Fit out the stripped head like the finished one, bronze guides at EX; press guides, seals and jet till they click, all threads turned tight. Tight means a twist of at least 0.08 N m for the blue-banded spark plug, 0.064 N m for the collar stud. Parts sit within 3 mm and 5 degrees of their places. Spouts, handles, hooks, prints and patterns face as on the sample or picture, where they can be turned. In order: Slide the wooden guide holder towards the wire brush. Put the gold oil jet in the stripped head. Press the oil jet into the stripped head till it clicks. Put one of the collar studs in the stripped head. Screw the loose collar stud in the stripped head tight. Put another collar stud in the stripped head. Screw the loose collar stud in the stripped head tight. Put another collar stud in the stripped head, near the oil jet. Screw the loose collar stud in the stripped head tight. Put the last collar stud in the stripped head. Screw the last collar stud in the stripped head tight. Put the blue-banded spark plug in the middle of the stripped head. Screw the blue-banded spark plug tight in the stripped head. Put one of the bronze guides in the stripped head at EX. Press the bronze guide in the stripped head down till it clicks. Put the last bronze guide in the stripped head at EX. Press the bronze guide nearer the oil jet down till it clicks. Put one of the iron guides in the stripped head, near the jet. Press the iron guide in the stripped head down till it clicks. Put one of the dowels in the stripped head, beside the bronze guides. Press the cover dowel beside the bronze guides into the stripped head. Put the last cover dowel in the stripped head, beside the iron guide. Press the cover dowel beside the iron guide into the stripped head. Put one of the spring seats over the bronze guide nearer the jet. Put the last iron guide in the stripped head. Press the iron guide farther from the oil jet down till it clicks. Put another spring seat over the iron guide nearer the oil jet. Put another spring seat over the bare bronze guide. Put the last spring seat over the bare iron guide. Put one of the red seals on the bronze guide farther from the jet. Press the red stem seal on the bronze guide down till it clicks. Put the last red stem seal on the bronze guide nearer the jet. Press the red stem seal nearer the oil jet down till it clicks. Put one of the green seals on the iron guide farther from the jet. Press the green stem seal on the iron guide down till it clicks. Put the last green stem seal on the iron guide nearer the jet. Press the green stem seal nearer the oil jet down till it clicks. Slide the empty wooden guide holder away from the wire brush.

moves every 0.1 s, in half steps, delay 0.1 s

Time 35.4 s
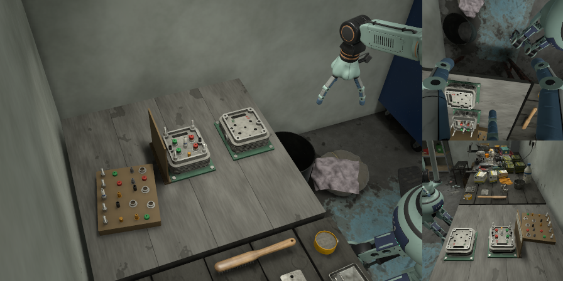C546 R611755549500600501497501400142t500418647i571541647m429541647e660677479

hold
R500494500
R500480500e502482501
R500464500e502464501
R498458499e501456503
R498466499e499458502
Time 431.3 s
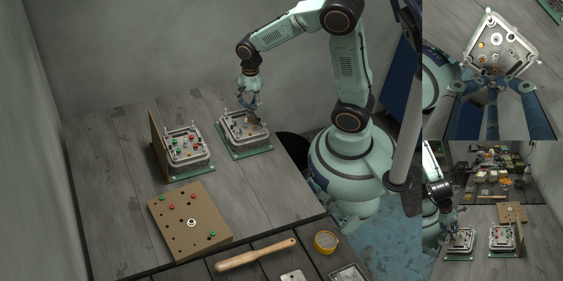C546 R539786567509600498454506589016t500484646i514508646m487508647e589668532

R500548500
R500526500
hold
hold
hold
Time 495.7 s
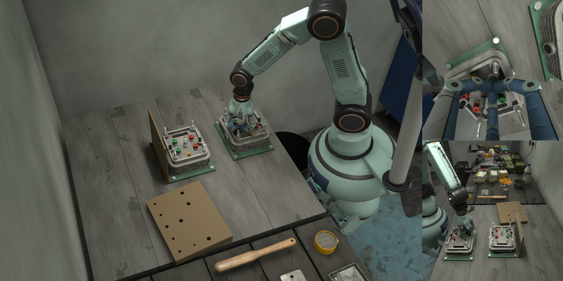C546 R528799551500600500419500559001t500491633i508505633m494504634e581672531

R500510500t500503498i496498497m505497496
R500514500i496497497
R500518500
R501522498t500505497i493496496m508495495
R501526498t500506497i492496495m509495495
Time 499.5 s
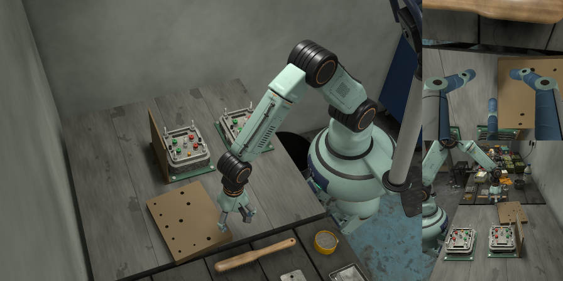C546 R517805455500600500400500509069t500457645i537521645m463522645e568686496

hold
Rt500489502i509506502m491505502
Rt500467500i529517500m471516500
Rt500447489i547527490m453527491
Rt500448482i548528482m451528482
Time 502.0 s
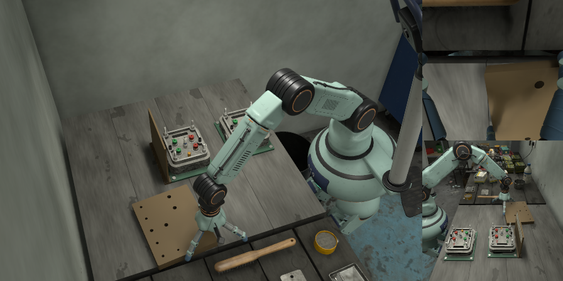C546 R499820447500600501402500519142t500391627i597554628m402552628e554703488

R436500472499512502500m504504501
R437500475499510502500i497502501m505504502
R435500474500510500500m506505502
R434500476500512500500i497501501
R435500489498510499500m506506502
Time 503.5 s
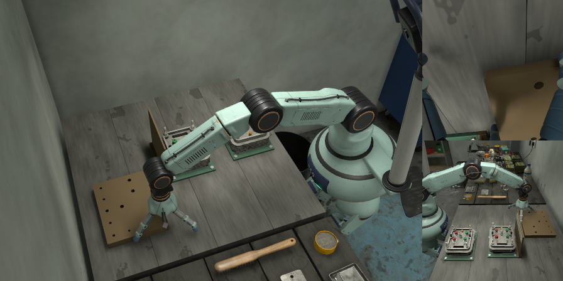C546 R462820463500600500406500534142t500391627i596555628m409558630e537727494

R486496542m496498498
R499480519m498498499
R512458498
R520432487i501503498
R526420483i503499498
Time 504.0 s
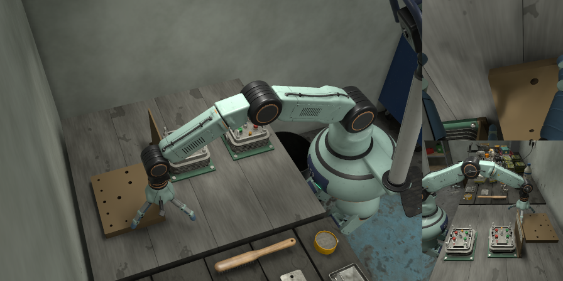C546 R461813469500600500406500535142t500391627i592558630m406555630e537723499

R545422486i504497499
R565432494
R578442499
R584452501i500499500
R585456504
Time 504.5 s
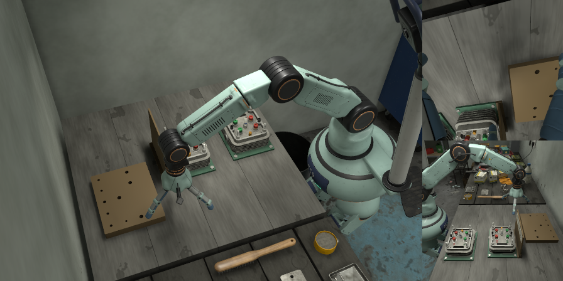C546 R478795467500600500407500536142t500391627i596556628m406555630e549702500

R578460505
R563468504
R544478503
R522488500
hold
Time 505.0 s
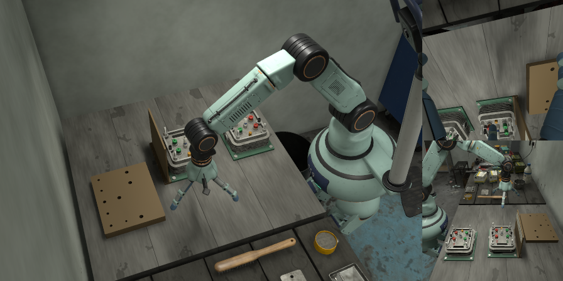C546 R495786468500600500407500536142t500391627i594555629m406555630e563686503

R500500500
hold
hold
hold
hold
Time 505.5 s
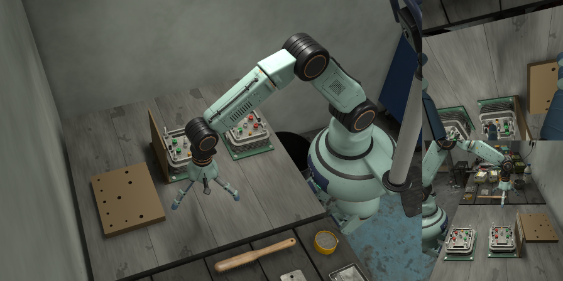C546 R495786468500600500407500536142t500391627i594555629m406555630e564686504

hold
hold
hold
hold
hold
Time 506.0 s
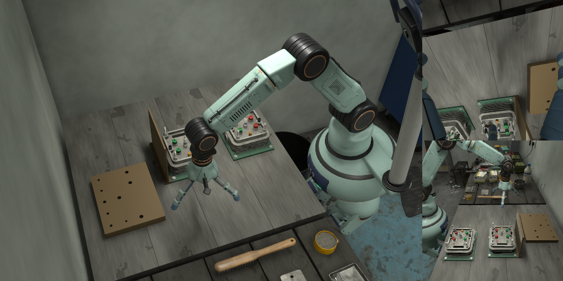C546 R495786468500600500407500536142t500391627i594555629m406555630e564686504

done
